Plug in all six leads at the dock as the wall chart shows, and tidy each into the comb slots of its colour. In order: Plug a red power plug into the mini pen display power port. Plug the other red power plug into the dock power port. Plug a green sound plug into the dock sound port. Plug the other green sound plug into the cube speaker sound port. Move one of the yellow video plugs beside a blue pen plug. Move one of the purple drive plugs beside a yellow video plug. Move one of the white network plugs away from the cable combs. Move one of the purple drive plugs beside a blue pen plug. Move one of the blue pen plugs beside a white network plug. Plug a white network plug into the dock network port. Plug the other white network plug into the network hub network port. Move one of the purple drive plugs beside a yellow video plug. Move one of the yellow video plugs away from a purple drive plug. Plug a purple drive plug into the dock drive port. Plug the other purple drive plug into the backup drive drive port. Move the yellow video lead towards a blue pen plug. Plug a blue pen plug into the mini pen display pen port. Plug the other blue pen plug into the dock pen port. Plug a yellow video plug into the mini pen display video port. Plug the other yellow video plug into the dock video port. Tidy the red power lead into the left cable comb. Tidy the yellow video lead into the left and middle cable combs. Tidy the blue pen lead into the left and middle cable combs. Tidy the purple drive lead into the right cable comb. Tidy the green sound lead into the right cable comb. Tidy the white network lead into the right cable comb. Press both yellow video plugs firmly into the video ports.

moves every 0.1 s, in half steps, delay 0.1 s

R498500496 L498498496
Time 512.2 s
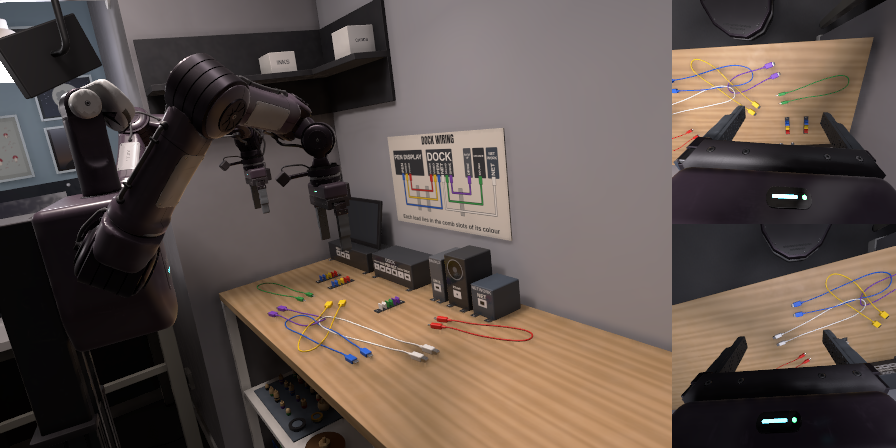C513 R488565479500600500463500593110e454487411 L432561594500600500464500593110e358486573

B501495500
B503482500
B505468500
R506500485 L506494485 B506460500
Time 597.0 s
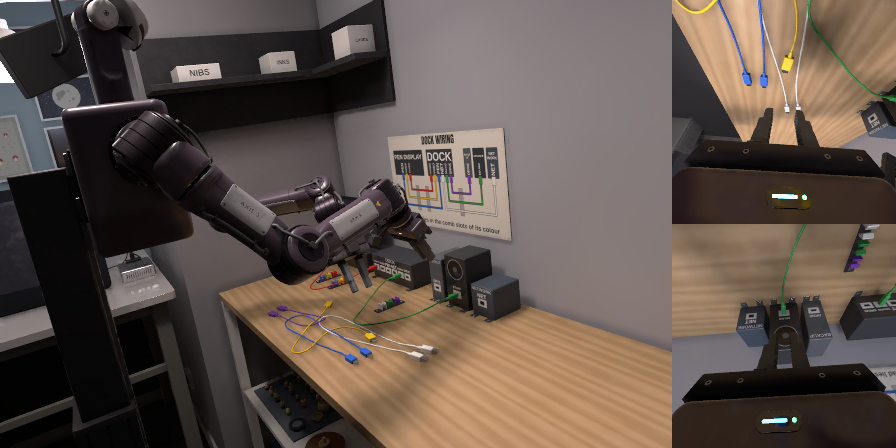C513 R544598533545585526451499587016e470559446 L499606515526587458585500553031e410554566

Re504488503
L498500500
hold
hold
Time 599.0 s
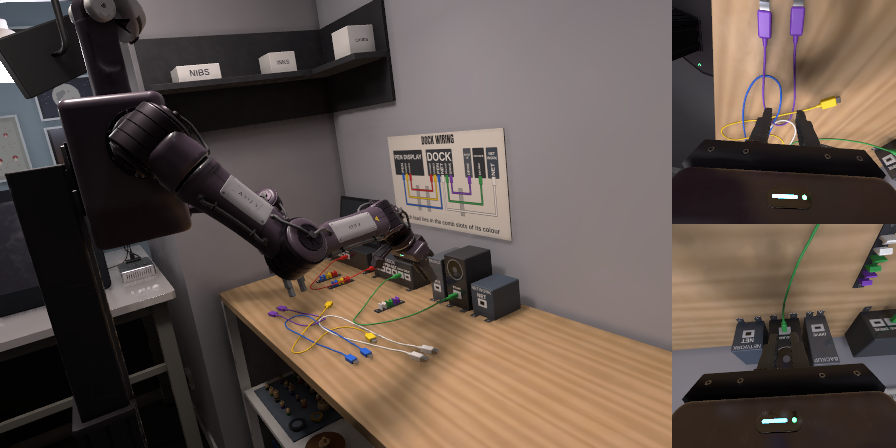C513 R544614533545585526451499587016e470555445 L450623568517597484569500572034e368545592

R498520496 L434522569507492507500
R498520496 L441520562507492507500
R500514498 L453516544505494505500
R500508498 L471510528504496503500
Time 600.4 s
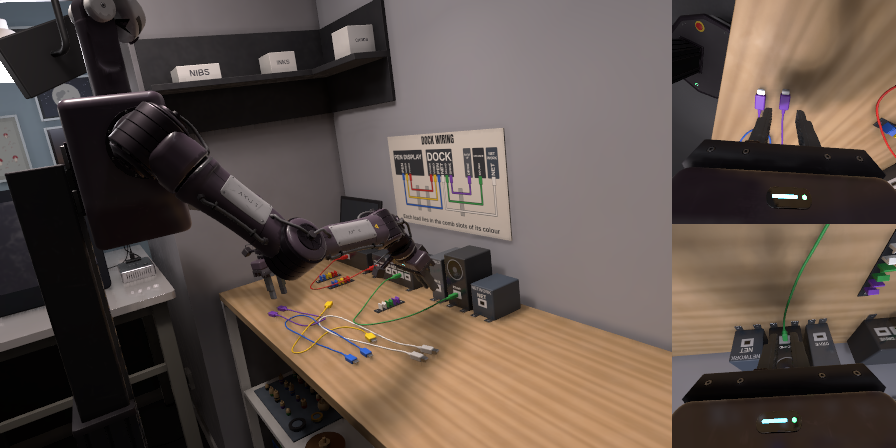C513 R544619533545585526451499587016e470556445 L434629585511599492563500577034e355538596

hold
hold
L498508498
L498518498
L500528498500502500500
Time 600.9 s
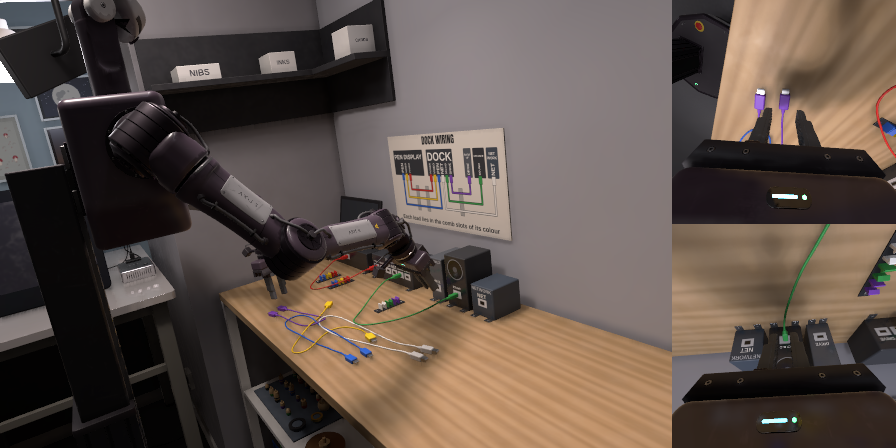C513 R544619533545585526451499587016e470556445 L434630585511599492564500577034e355538596

L500534498
L499534496
L498530498500502500500
L500522498
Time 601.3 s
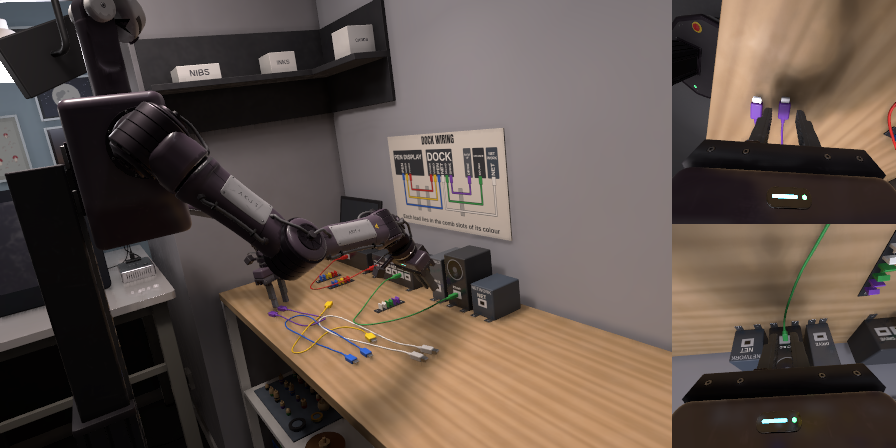C513 R544619533545585526451499587016e470556445 L434637585510599491564500577034e356541594

L500512498
hold
hold
L498498498500498500466
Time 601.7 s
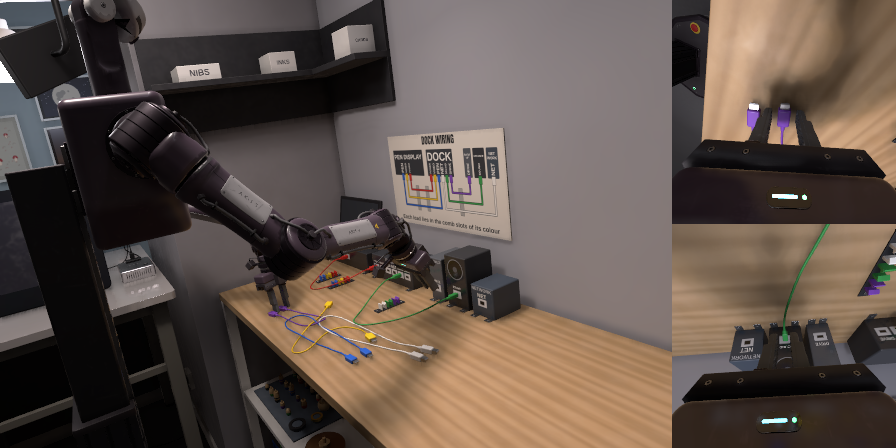C513 R544619533545585526451499587016e470556445 L434640585510599491565500576034e357542594

hold
hold
hold
hold
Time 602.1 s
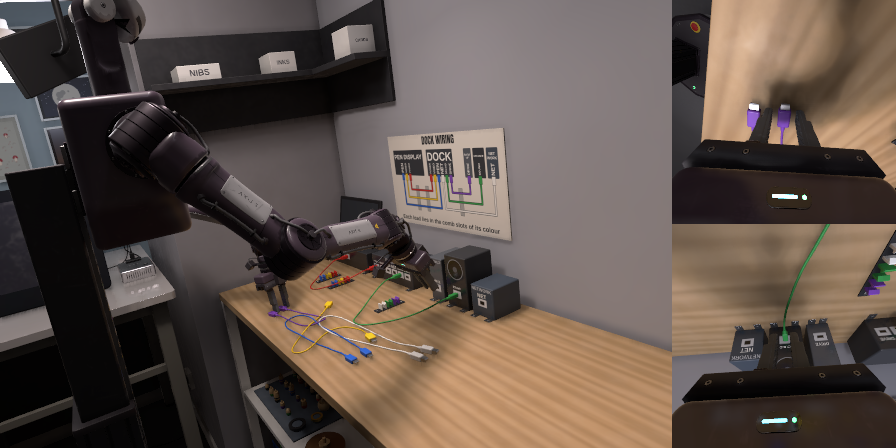C513 R544619533545585526451499587016e470556445 L434640585510599491564500577025e357542594

hold
L499496496
L499490496500502500500
L502480500
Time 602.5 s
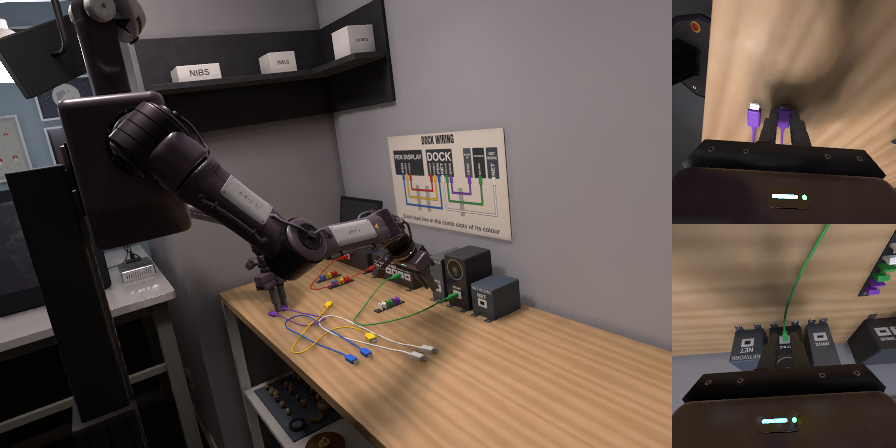C513 R544619533545585526451499587016e470556445 L434640585510599491564500576017e357542594

L508472503500508500500
L515470508500516500500
L524476513500524500500
L533484518500530500500
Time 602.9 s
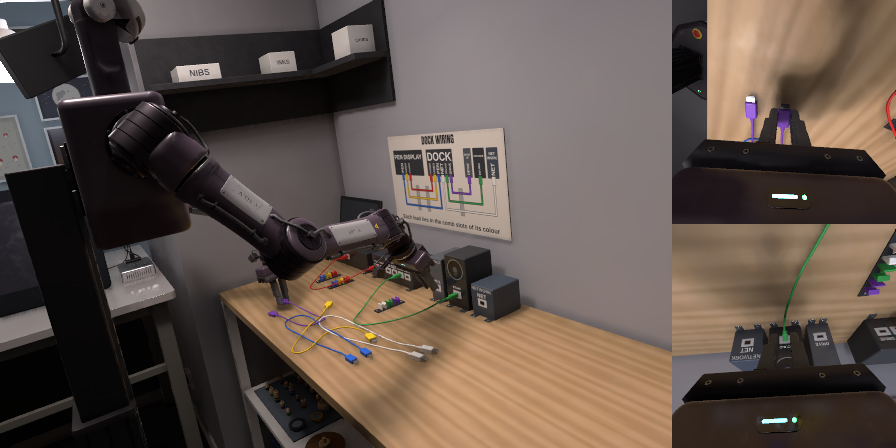C513 R544619533545585526451499587016e470556445 L436635587510599490571500570017e359541595

L537488521502534500500
L537488521502536500500
L535490518500536500500
L536492515500534500500
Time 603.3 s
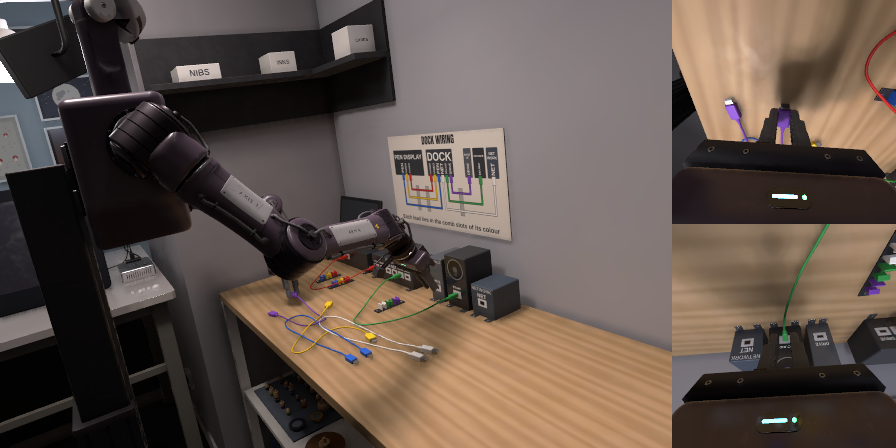C513 R544619533545585526451499587016e470556445 L445632592507599488587500549017e368541595

L536496512502534500500
L537498507502534500500
L537500505500536500500
L537500505500536500500
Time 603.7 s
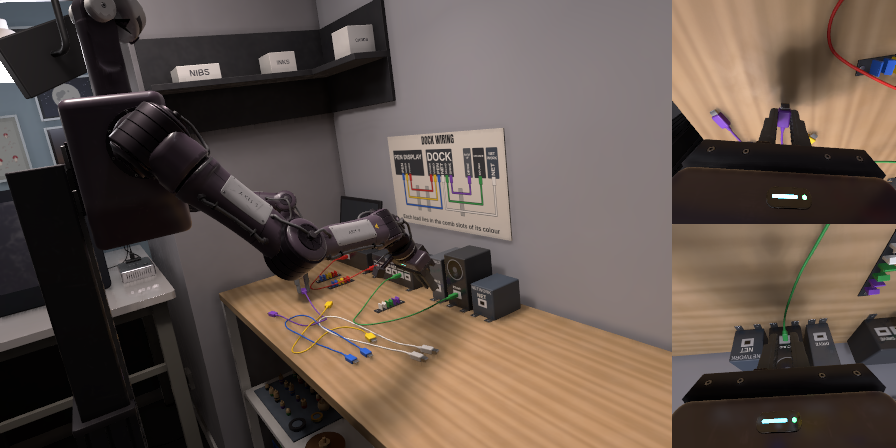C513 R544619533545585526451499587016e470556445 L453632595503599487597500524017e380540594

L537500505502534500500
L535502504502532500500
L529508502502528500500
L520514501500522500500
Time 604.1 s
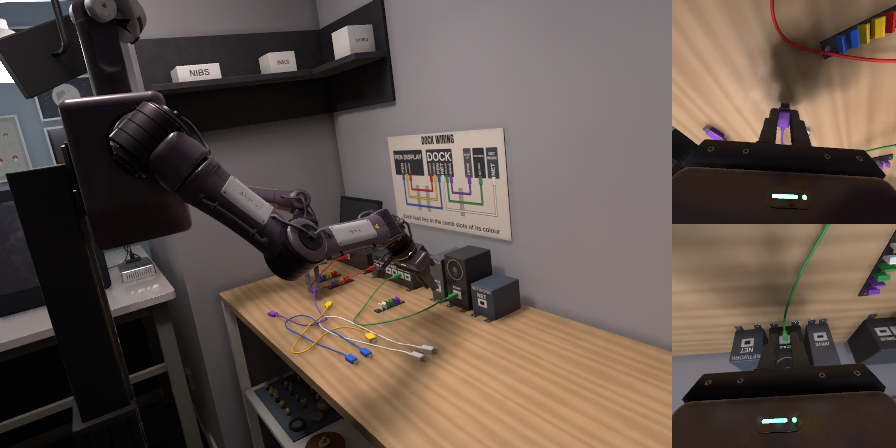C513 R544619533545585526451499587016e470556445 L461633597499599486600500498017e393538591

L510520499500512500500
L504524498
L500520498
L498514498
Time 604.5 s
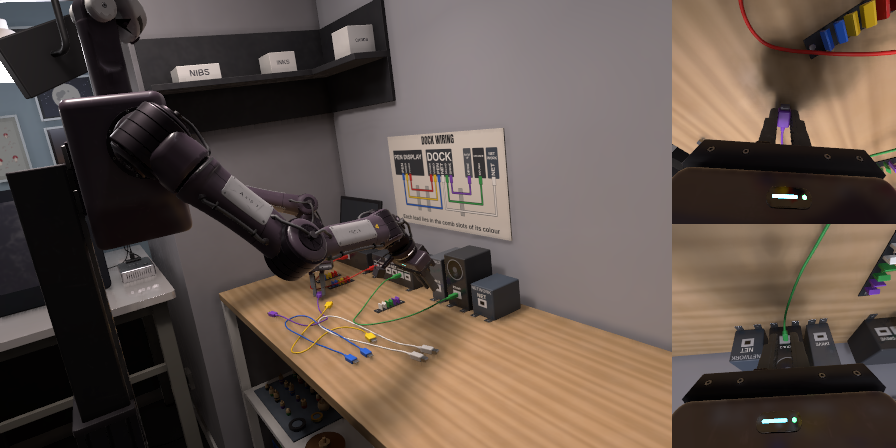C513 R544619533545585526451499587016e470556445 L464638597498599486600501490017e400538587

L496506497
hold
hold
hold
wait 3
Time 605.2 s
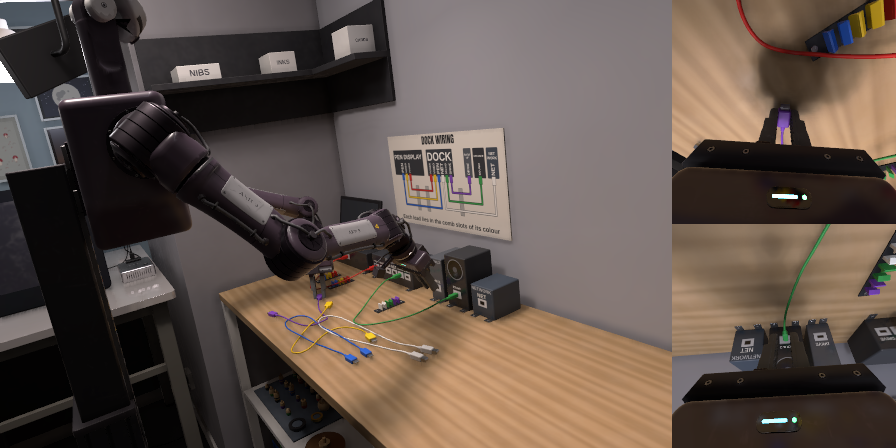C513 R544619533545585526451499587016e470556445 L464640597498599487600501490017e401539586

L496496497
hold
hold
L498498496500502500500
L498498496500502500511
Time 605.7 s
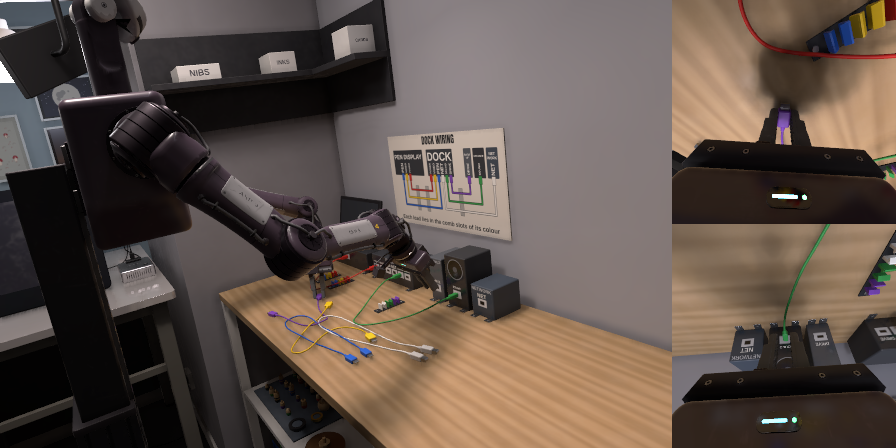C513 R544619533545585526451499587016e470556445 L464640597498599487600501490017e401539586

hold
L498496496
hold
hold
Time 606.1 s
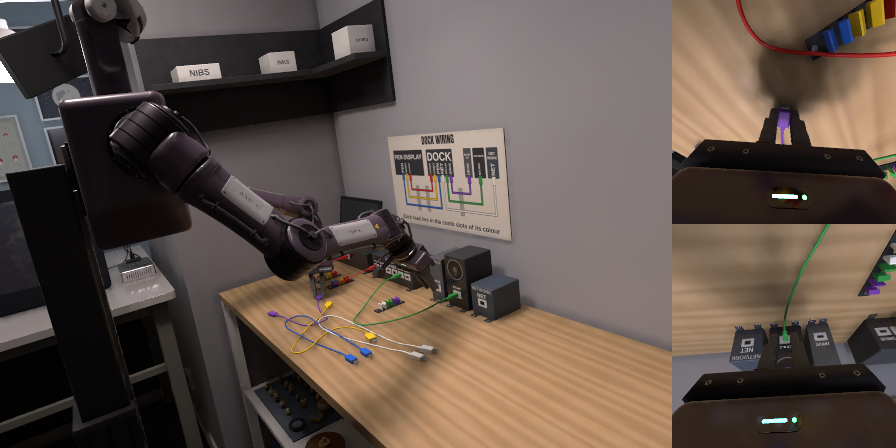C513 R544619533545585526451499587016e470556445 L464640597498599486599501490018e401539586

hold
R498498496500500500520 L498496496
L498488496
L498476496
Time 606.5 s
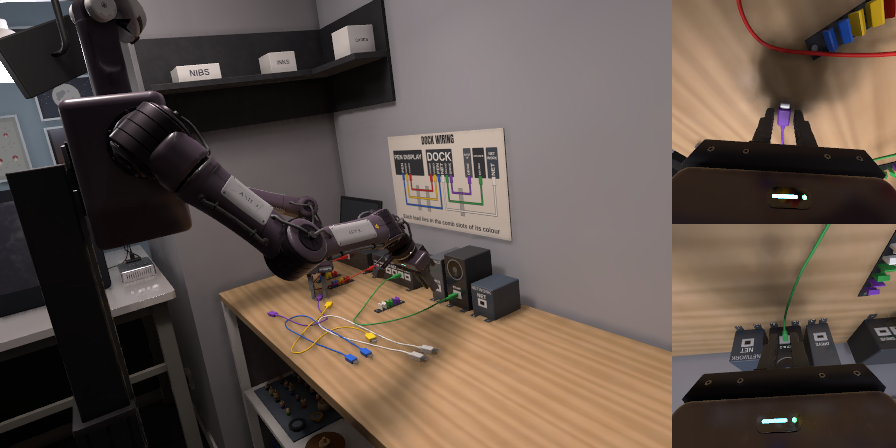C513 R544619533545585526451499587016e470556445 L464640597498599486599501490028e401539586

R496498499500498500500 L498462498
R488498504500496500500 L496452499
R468502514498488502500 L498454496
R445506525497480504500 L498466496
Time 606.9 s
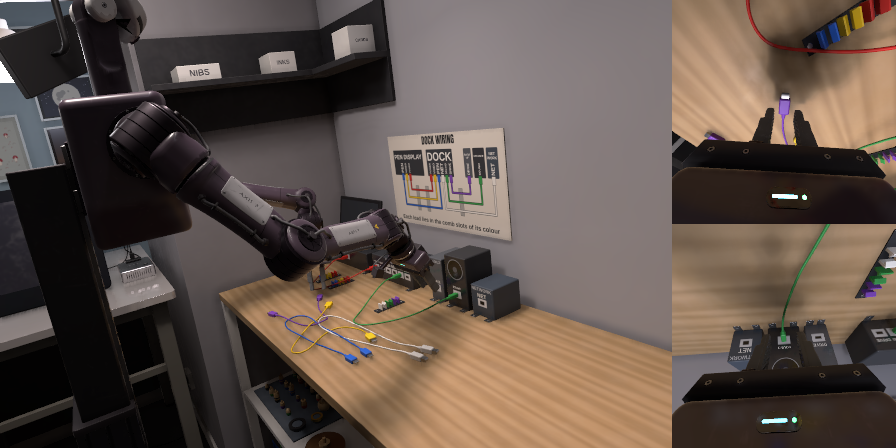C513 R543619534544586527448500586036e469556445 L463631597498599487599500490028e398537590

R424506536495474505500 L498478496
R409508544495468507500 L498488498
R403508549495466507500 L498492498
R403510547493466507500 L498492496
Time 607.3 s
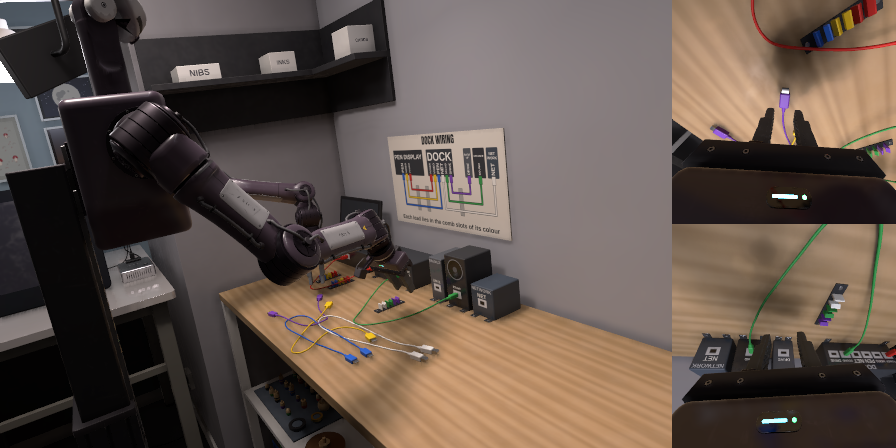C513 R525621543534588532431500572036e466558446 L464627597498599487599501490028e396536591

R401510547493464505500e492498533 L498492496
R403510547493466505500 L498492496
R409508544493468505500 L498492496
R417508541495470505500 L499492496
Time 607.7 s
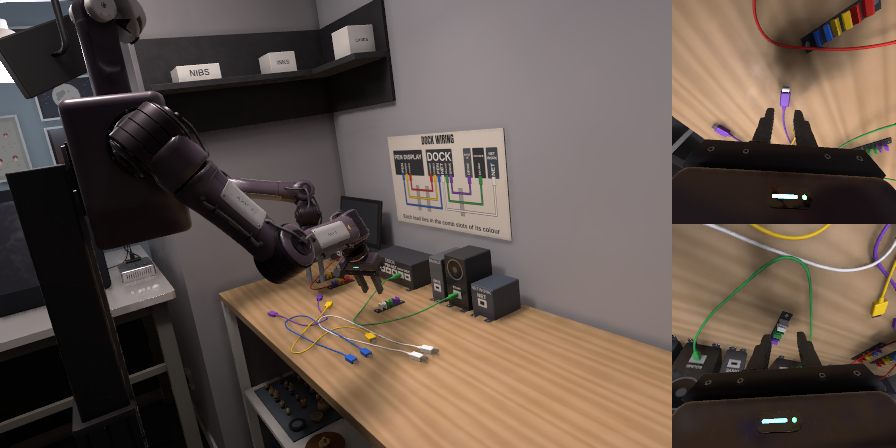C513 R504624554521591534415501552036e463559452 L463626597498599486599501490028e396535592

R437506528495478505500
R458502518496486502500 L499494496
R481500507498492500500
hold
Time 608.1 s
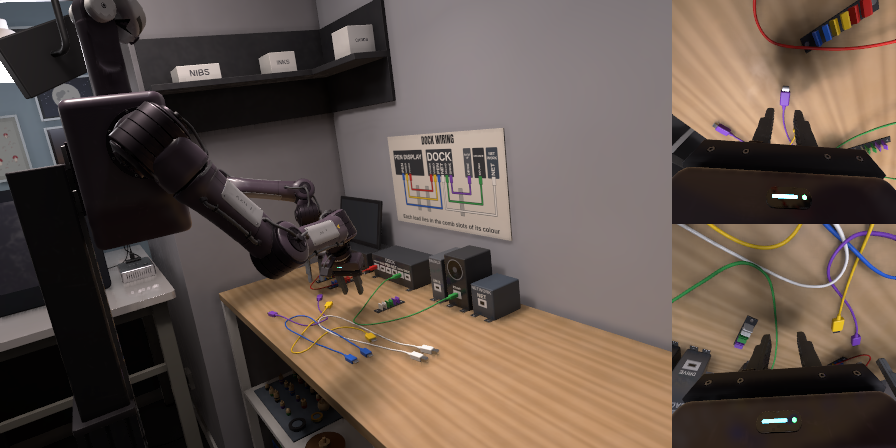C513 R491625560514593533408500538036e460559459 L464625597498599486599501490028e396535592

hold
hold
hold
B498504504
B493514516
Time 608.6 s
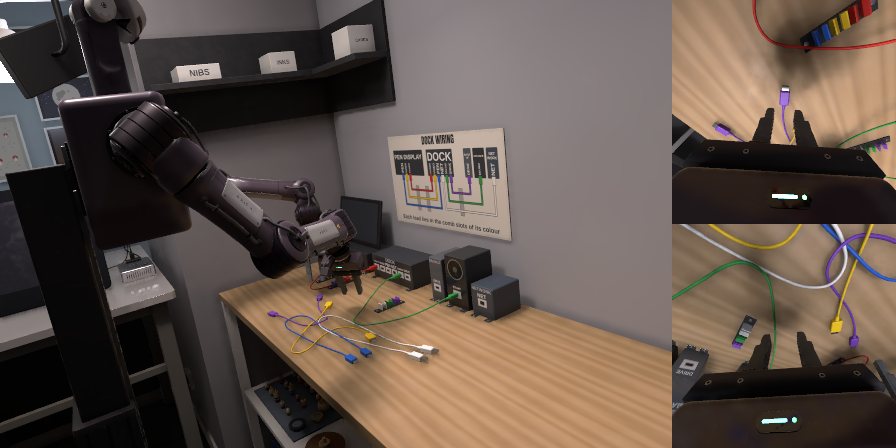C513 R491625560514593533407501538036e460558459 L464625597498599486599501490028e396535592

B488525529
B486529534
L485500508 B488525528
B494513515
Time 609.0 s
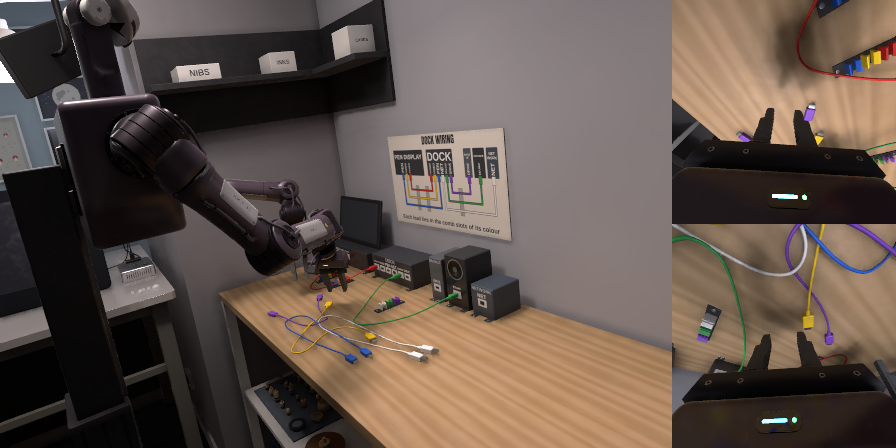C513 R477625574511593535405500531036e453558471 L447625608499599487600501497028e379535599

hold
L520496481502500502500
L514496486
hold
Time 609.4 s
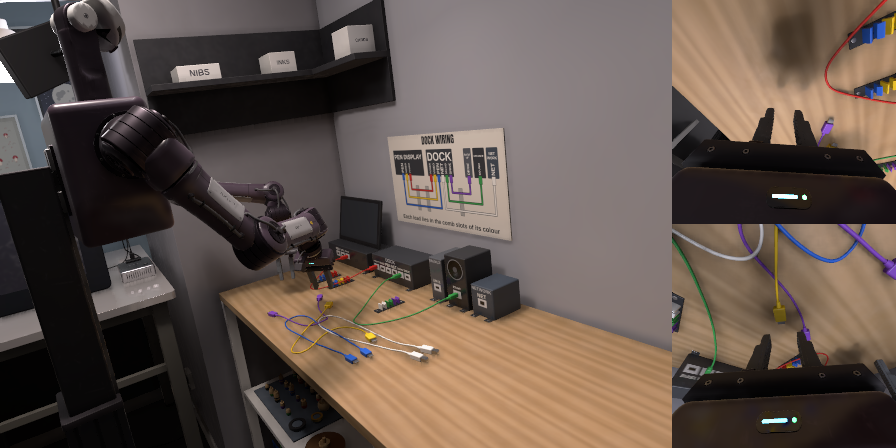C513 R471625578511593534404501528036e450558474 L440625612500599486600500500028e373535600

hold
hold
hold
hold
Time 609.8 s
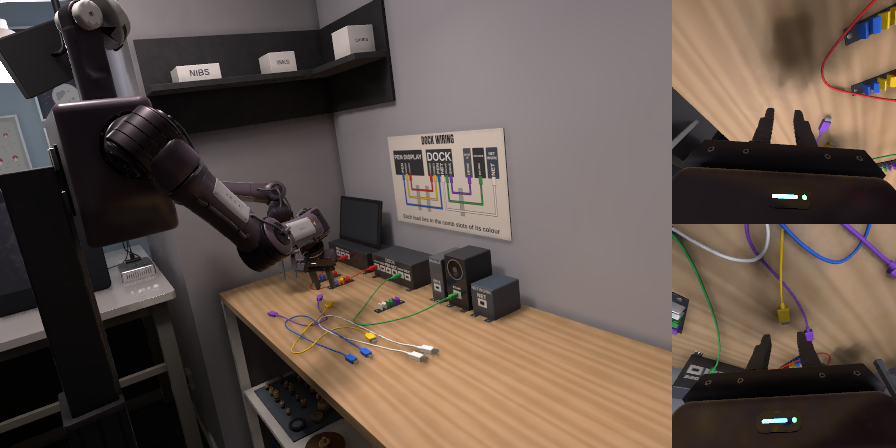C513 R471625579511593535404501528036e450558475 L439625613500599486600500500028e373535601

hold
R503510494 L501498496
R498524496500498500500 L496498499
R498538496500496500500
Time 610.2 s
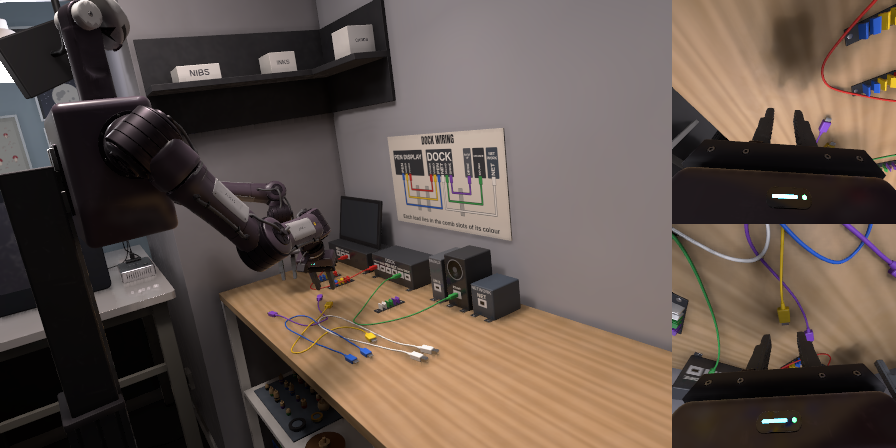C513 R472626578511593535404500528036e450558475 L440625612499599486600500500028e373535600

R499546494502496502500
R501544494502496502500
R501536494
R501522496
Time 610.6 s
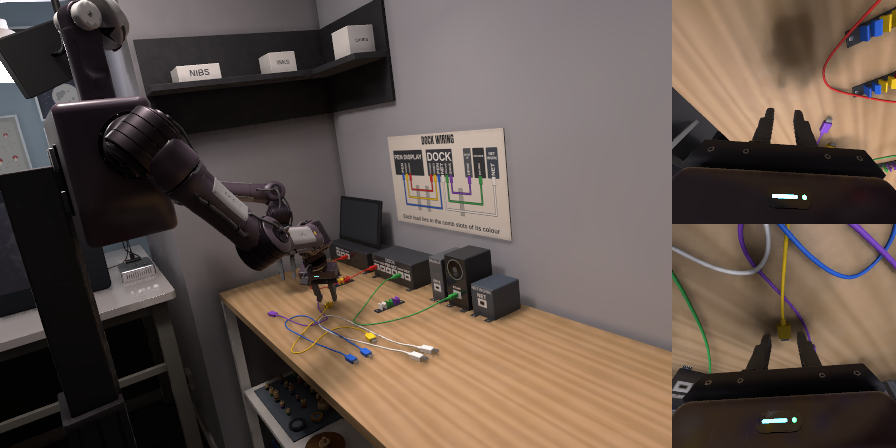C513 R471636578509593535403499525036e450558476 L439625613500599486600500500028e372535601

R498512496
R498504496
R498500496
hold
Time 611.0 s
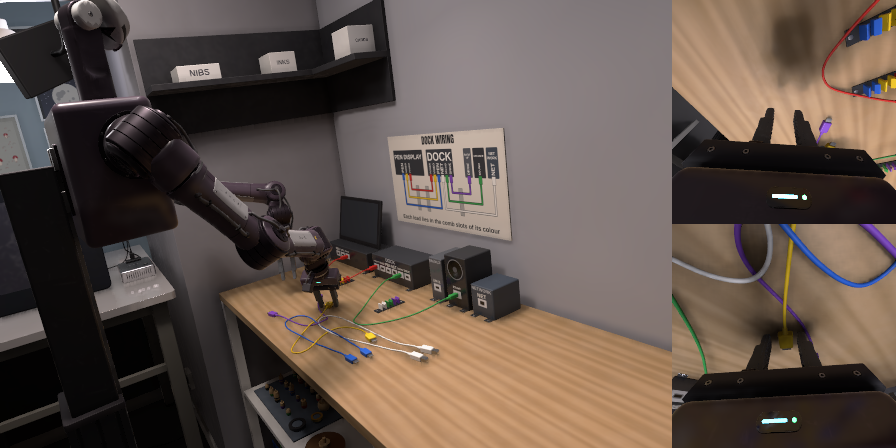C513 R472640578509593535403499525036e449558477 L440625613500599486600500500028e373535601

R499498496500500500463
hold
hold
hold
hold
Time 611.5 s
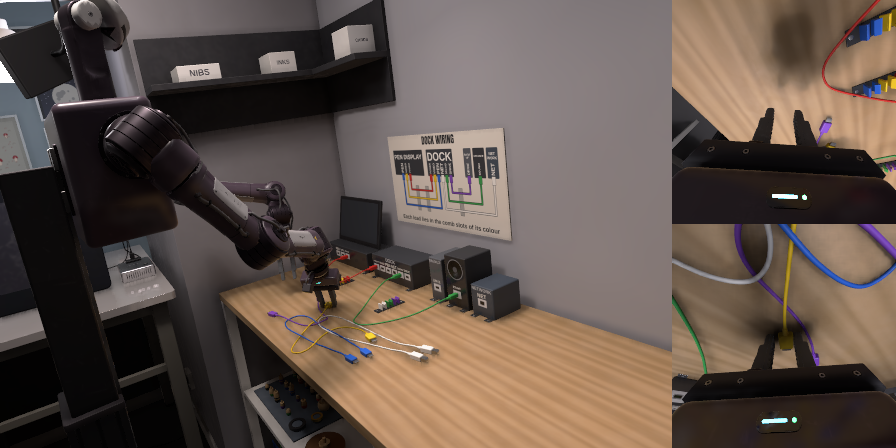C513 R472640578509593535403500525021e449558477 L440625613500599486600500500028e373535601

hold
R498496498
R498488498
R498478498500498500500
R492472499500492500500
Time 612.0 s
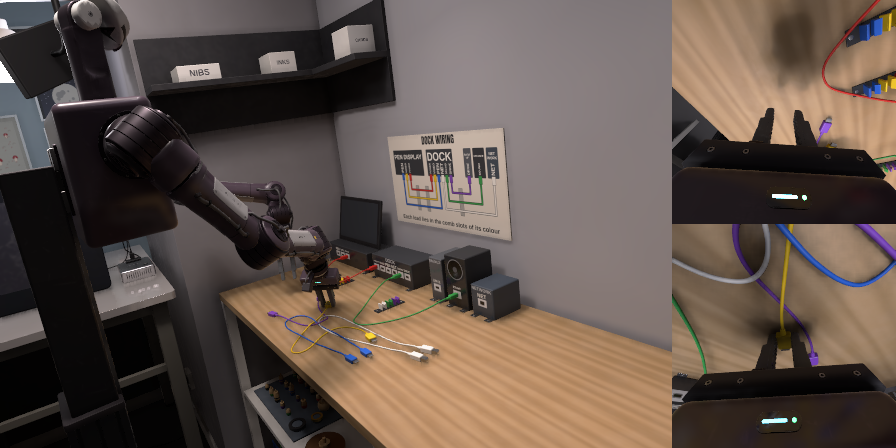C513 R471639578509593535403500525019e449558477 L440625613500599486600500500028e373535601

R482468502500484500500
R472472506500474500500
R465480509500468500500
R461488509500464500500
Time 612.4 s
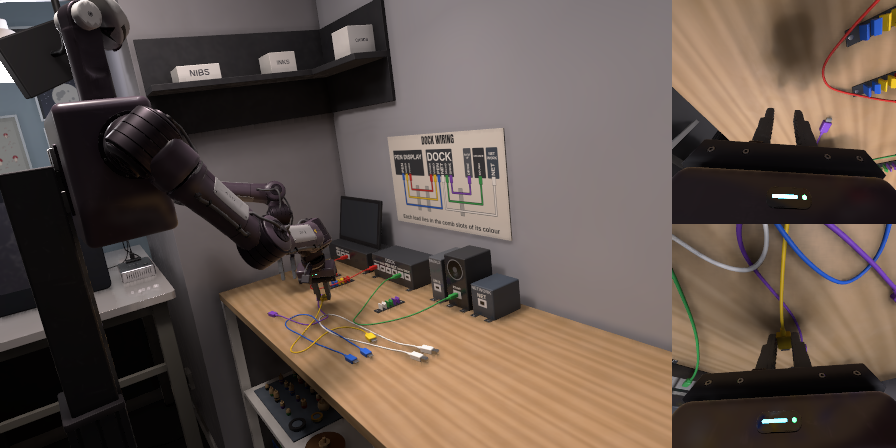C513 R468633579505593536401500513019e450558476 L440625613500599486600500500028e373535601

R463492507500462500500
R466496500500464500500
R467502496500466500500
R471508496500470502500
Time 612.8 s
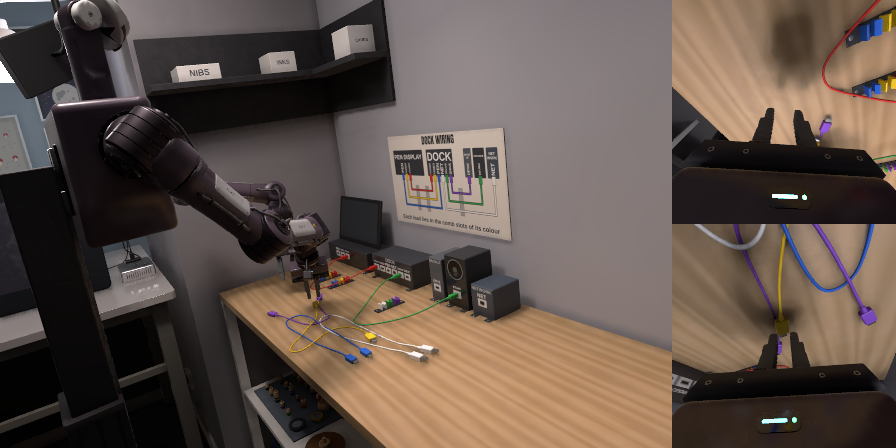C513 R460632581495593536401500485010e451555480 L439625613500599486600500500028e373535601

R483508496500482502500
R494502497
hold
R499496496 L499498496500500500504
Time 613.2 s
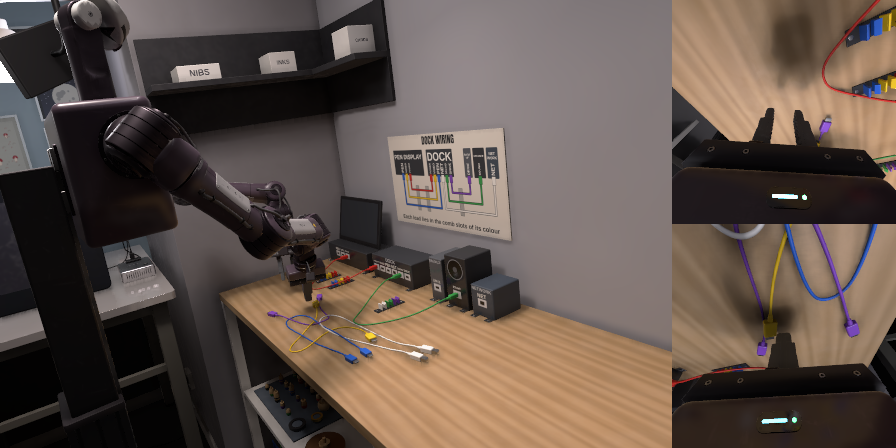C513 R456633581489593535404499471000e451554482 L440625613500599486600500500028e373535601

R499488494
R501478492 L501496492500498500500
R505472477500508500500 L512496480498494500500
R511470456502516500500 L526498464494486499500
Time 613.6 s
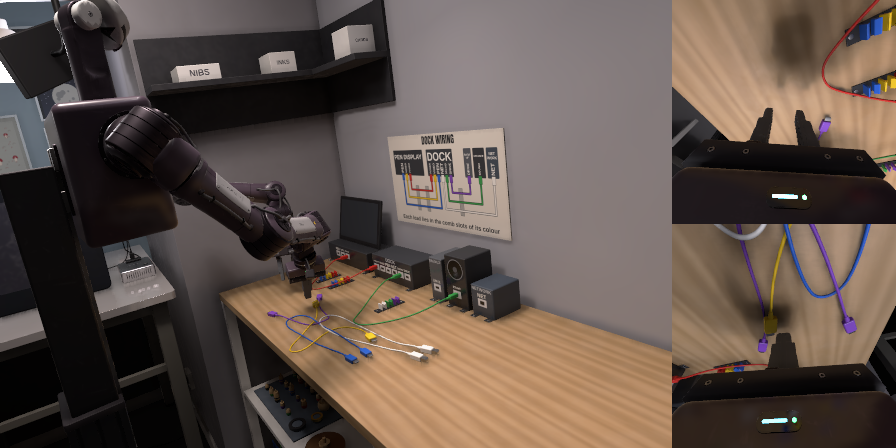C513 R456630580489593535404499472000e452554481 L440625612500599486600500501032e373535600

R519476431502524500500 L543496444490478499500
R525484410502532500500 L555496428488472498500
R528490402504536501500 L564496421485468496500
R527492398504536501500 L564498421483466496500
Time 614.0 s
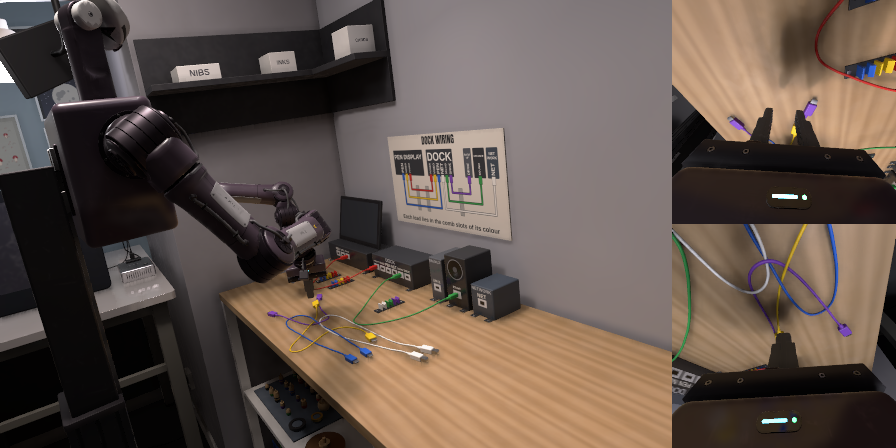C513 R461626564497593538400500492000e453561464 L451625599504597478598500519032e378537597

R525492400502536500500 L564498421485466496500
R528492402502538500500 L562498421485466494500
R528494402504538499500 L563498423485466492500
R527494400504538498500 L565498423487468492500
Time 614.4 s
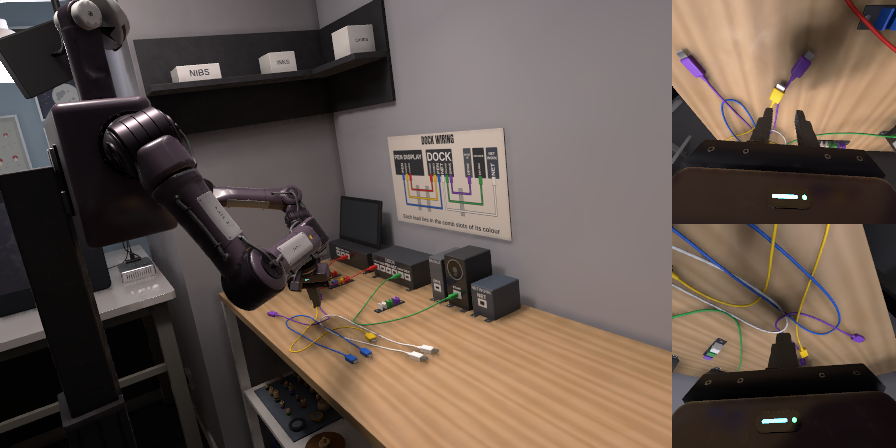C513 R467624542508591540402499521000e450565440 L466625582515594469590500544032e385541590

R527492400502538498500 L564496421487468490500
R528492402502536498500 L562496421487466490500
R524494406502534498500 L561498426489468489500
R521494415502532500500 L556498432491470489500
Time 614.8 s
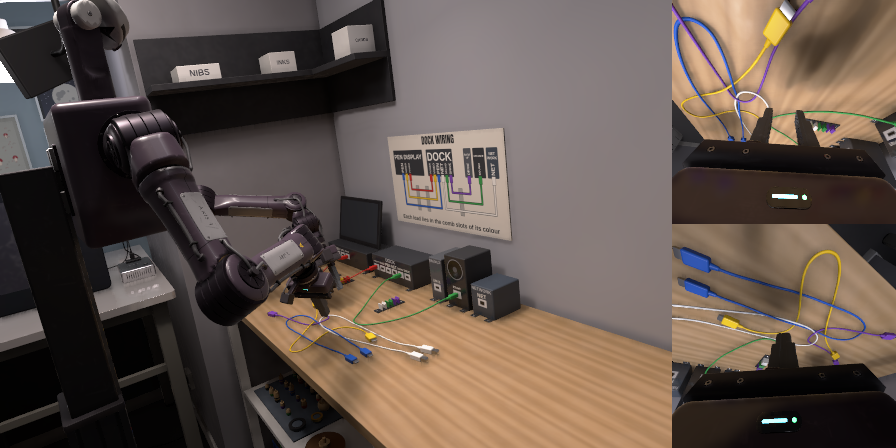C513 R473622520520591537412500547000e446561418 L480625565530589465576501565032e387547583

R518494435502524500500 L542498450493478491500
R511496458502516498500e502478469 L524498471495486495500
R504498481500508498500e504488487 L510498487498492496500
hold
